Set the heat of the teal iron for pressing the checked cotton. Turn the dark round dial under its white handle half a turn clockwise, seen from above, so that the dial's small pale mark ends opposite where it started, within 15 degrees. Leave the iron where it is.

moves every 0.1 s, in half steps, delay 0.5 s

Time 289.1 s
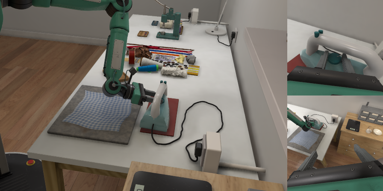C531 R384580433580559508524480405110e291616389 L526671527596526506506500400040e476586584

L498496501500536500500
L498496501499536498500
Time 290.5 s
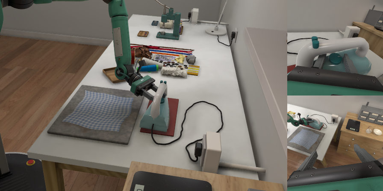C531 R384580433580559508524480405110e291616389 L526671526575526439436500423050e468575603

L447472542500500500530
L442460546500500503500
L441448545502502506500e446454569
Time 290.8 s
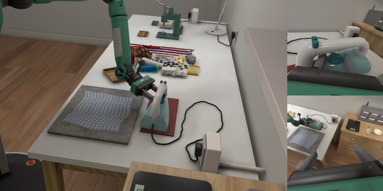C531 R384580433580559508524480405110e291616389 L526671526575526439437500423050e468575604

L445438541506502508500
L455432533508500509500
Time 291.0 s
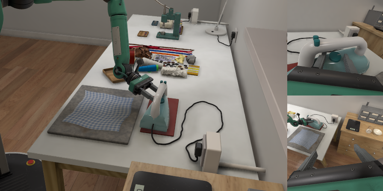C531 R384580433580559508525480405110e291616389 L522670529575526439437500423050e466573608

L468440524508500509500
L478454514506502508500
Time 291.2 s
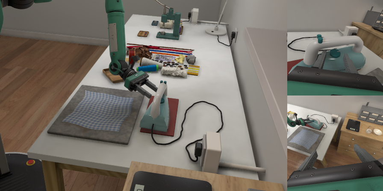C531 R384580434580559508525480405110e291616389 L518668533575526439437500423060e464571610

L488474505
hold
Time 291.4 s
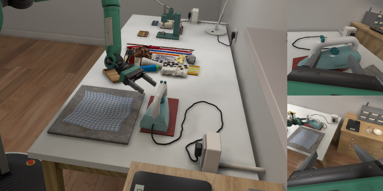C531 R384580433580559508525480405110e291616389 L511661539574529439437499423080e454563621

L500498500500500500500
hold
